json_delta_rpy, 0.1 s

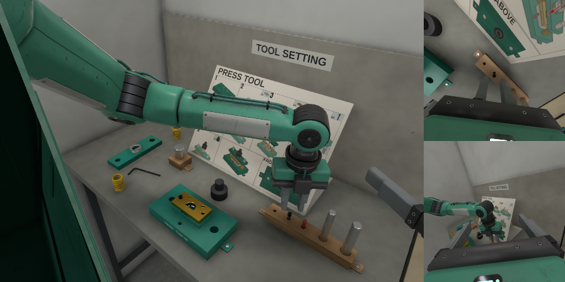R 526 -19 316, 39 92 -7, 92 -40 -5, 110. L 553 165 78, 1 -1 -100, 77 -64 1, 26. Base. Camera 150 -91 555, 47 68 -56, 82 -57 0

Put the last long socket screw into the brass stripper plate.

{"left": {"position": {"x": -0.1, "y": 0.5, "z": -3.9}, "rotation": {"roll": 0.2, "pitch": 0.1, "yaw": 0.0}}}
